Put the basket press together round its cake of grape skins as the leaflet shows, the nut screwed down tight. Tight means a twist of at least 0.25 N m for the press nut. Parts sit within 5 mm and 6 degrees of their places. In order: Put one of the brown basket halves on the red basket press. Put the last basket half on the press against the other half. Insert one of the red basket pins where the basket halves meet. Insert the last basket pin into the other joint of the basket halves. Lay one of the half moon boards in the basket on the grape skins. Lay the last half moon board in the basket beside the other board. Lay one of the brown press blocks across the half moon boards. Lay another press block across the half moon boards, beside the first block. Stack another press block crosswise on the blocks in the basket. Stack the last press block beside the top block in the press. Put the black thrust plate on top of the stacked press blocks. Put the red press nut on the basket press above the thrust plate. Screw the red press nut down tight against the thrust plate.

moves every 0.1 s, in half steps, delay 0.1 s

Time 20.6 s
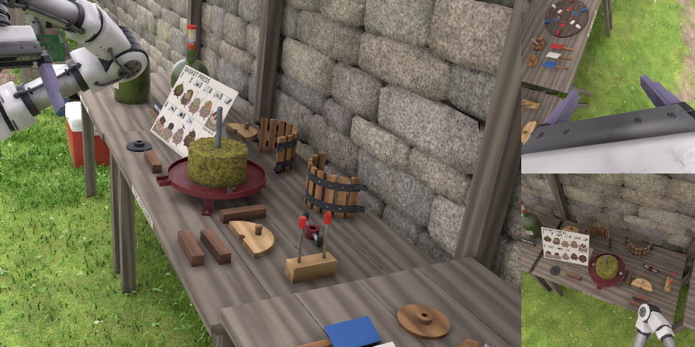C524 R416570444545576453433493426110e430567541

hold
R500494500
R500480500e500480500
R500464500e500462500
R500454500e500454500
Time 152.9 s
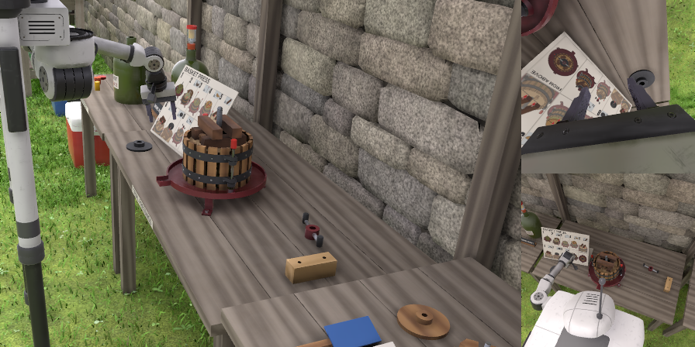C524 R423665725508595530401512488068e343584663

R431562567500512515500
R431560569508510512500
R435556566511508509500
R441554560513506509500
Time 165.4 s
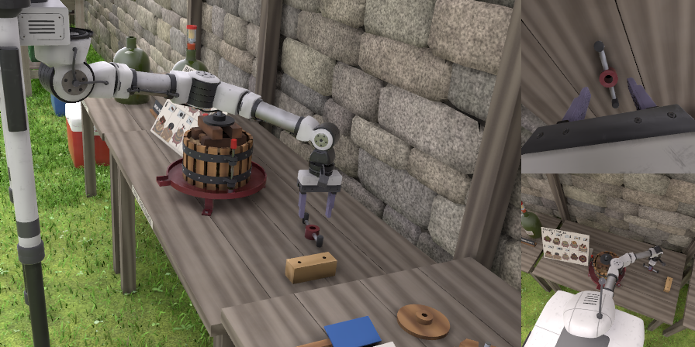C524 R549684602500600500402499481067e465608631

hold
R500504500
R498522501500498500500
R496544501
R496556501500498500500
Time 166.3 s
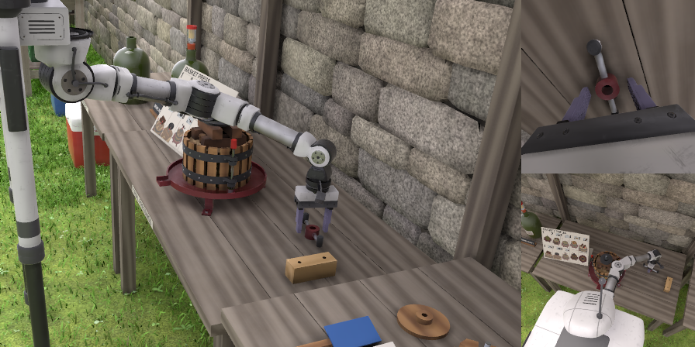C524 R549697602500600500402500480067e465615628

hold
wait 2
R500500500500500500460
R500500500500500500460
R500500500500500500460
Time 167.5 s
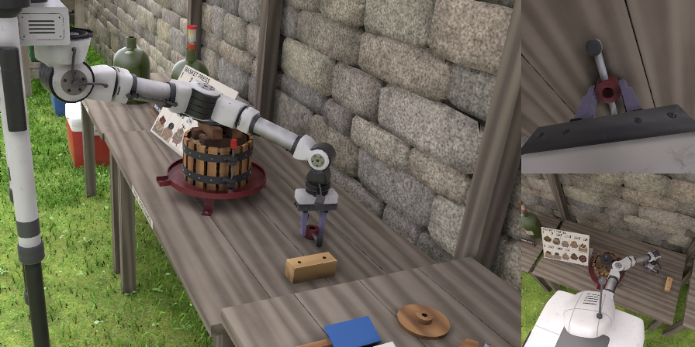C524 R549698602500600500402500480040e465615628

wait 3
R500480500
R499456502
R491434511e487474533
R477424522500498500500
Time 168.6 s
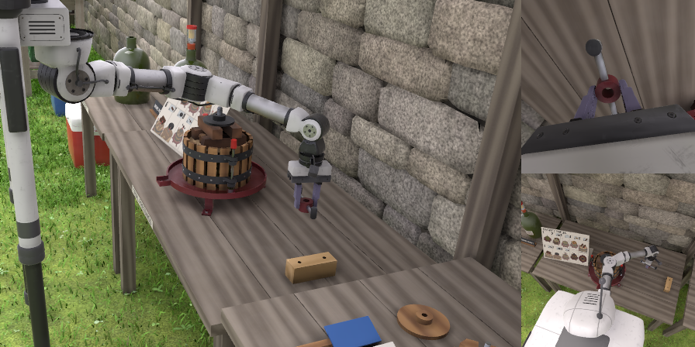C524 R540676610500600500403500476040e455603646

R439420554501480502500
R436422557499478502500
R437422559498476501500
R434426558500474500500
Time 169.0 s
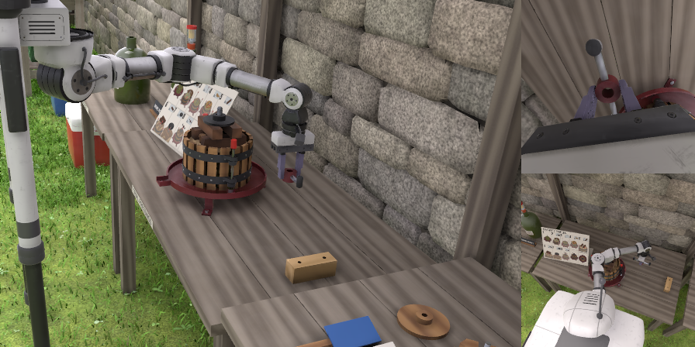C524 R527659622500600500408500461040e441594659

R434426558500472500500
R434426558499472502500
R435426560499470502500
R433428560500470500500
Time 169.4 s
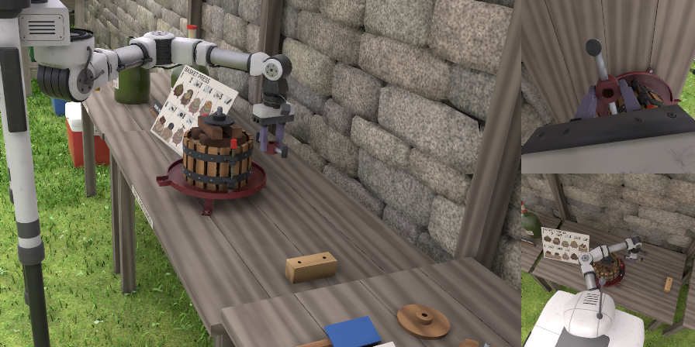C524 R513644634500600499417500444040e426585668

R433432560500472500500
R431434561500474500500
R430436563500476500500e420476518
R428440564500478500500
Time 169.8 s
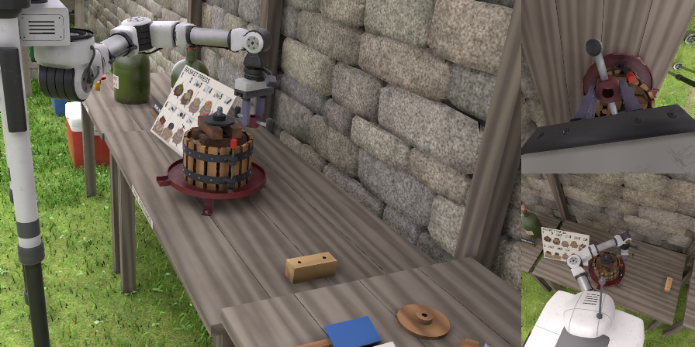C524 R501632645501600499429500430040e413580672

R426452567498480501500
R428464566499484502500
R440482556501488502500
R455498543
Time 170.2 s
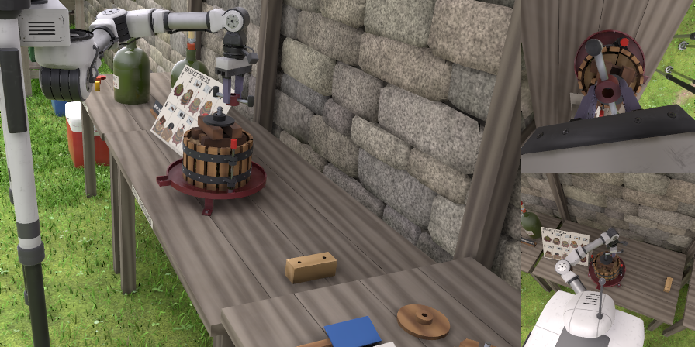C524 R483621661501600499440499420040e393576674

R473506527500498500500
R486506515
R494504506
hold
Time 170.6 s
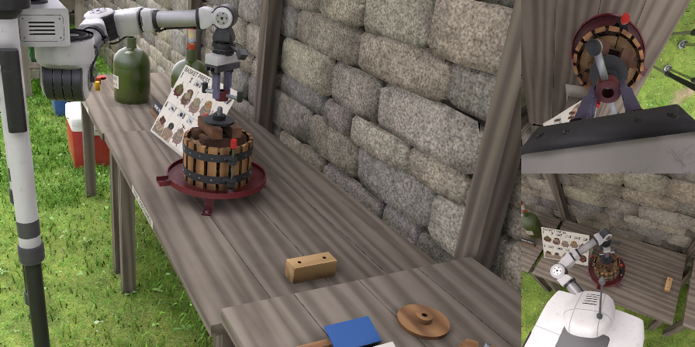C524 R478622666500600499442499419040e388577675

hold
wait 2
R498508499
R496518499
R496522499
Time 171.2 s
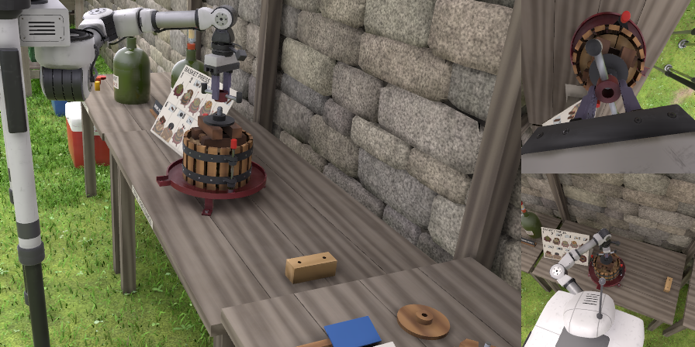C524 R478624666500600499442500419040e388578675

R496518499
R498514499
R500512500
R500510500
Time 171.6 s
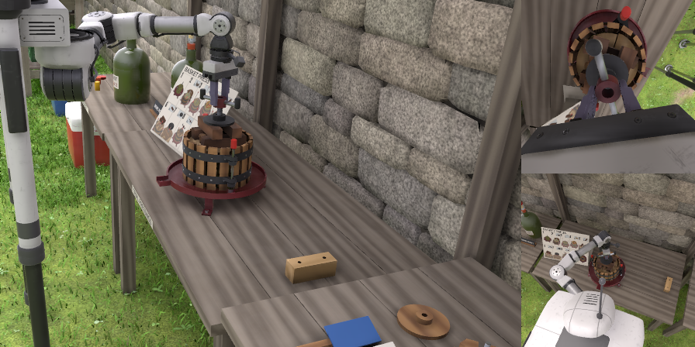C524 R477628666500600499442499419040e387580675

R500508500500504500500
R499506498500522500500
R499504498498544501500
R499504498498570501500
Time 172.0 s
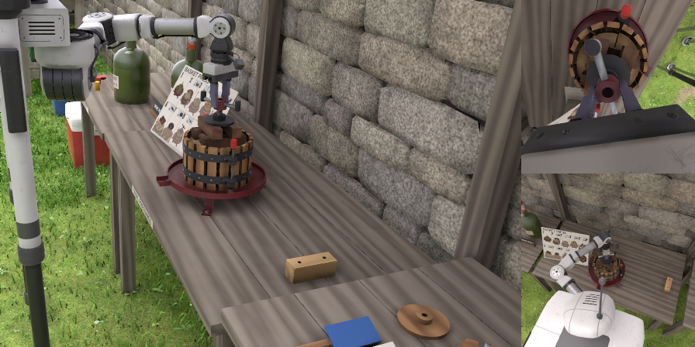C524 R477629666501600500434500425040e387581675

R499504498498592501500
R499504498498602501500
R499504498498604501500
R499504498498604501500
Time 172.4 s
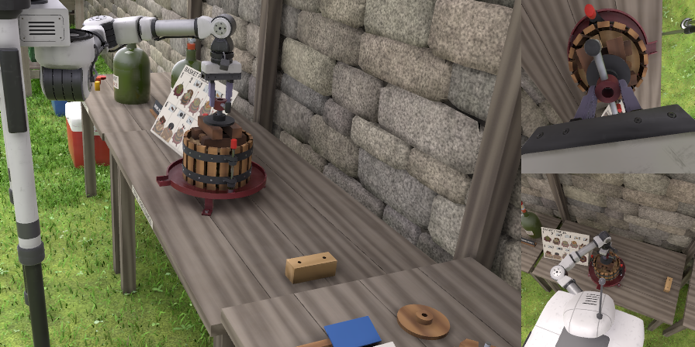C524 R478629666500600499402500481040e388584676

R501504498498604501500
R501504498500606500500e506498500
R501504496500606500500e499480498
R499504496500604500500
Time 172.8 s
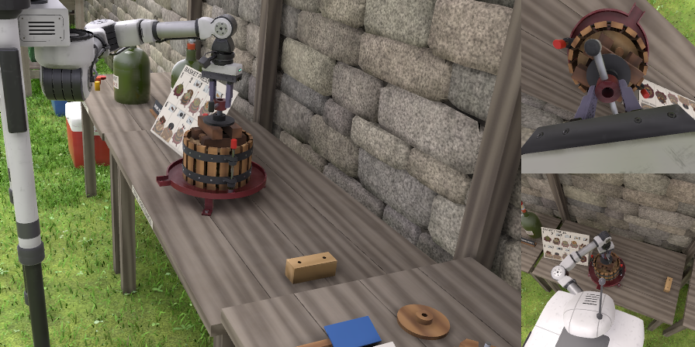C524 R478629666500600499416500554040e389583676

R499504496500600500500
R499504496500584500500
R499504496500562500500
R499504496500534500500
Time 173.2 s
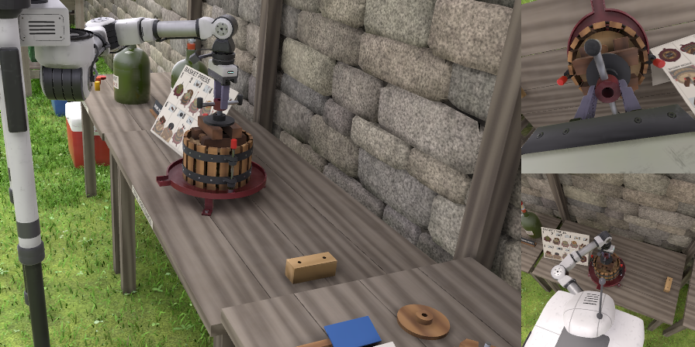C524 R478629666499600500466500594040e389584676

hold
hold
R500498500
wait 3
R500500500500500500513
hold
hold
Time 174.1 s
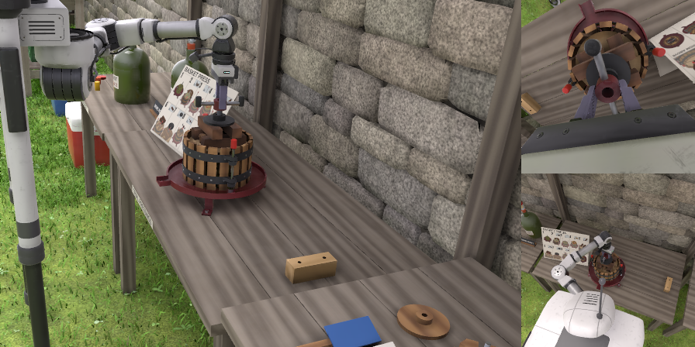C524 R478629666499600500475500597040e389584676

hold
hold
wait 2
R499492498
R499482498
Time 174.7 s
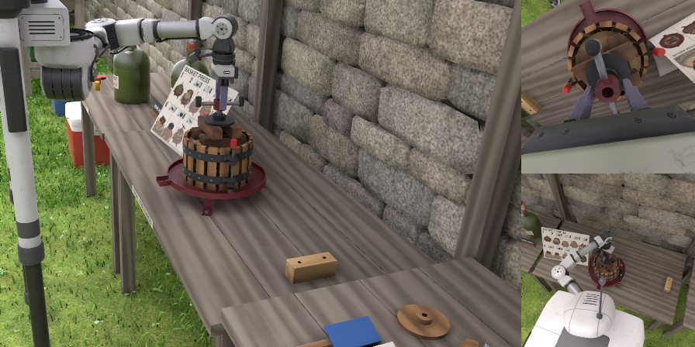C524 R478629666499600500475500597053e389584676

R499472498
R499468498501500502460
R500474485500500500460
R501484470500500500460
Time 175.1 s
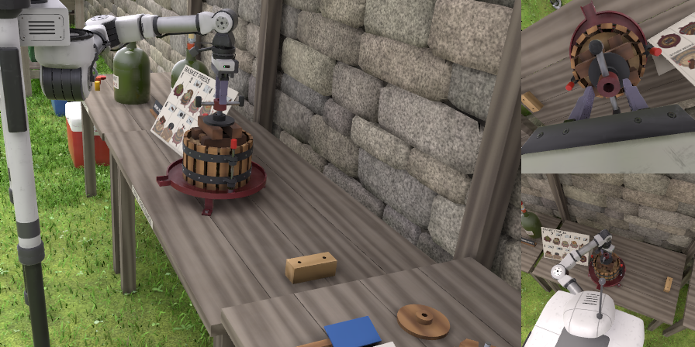C524 R478623665499600500475500597053e390581675

R502494460500500500460
R503500455500500500467
R499506463
R497510476
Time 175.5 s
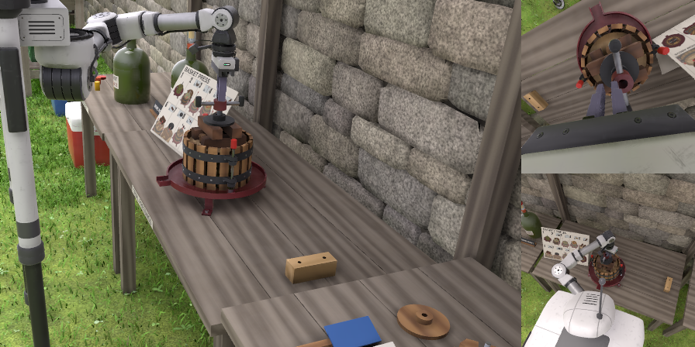C524 R478622657499600500475500597007e391580675

R488520489
R482530497
R475530506
R467522514
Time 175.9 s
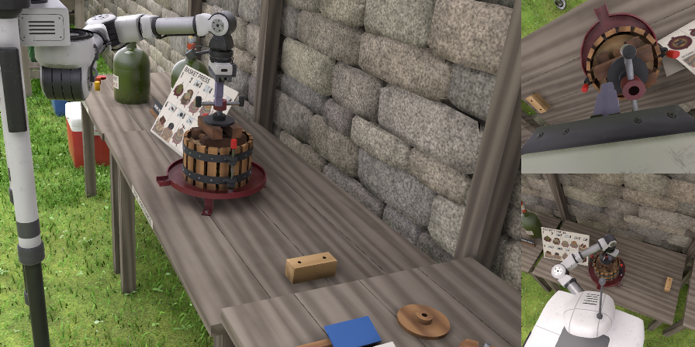C524 R476627655499600500475500597000e388583676

R463512524
R462506535
R472502551
R482500564
